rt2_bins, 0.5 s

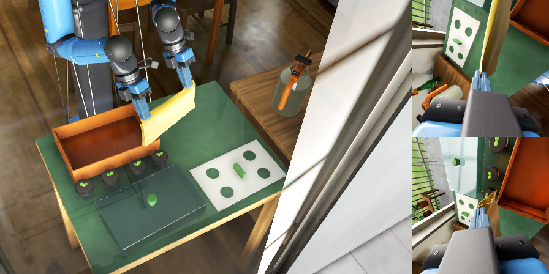R 449 -191 226, 48 4 -88, -88 -7 -48, 2. L 432 9 225, 48 4 -88, -87 -7 -48, 2. Base. Camera 1114 -780 1239, -37 51 -77, 71 69 12

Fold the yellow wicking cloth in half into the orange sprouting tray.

0 128 128 128 128 128 128 255 128 128 128 129 129 128 255 126 122 113
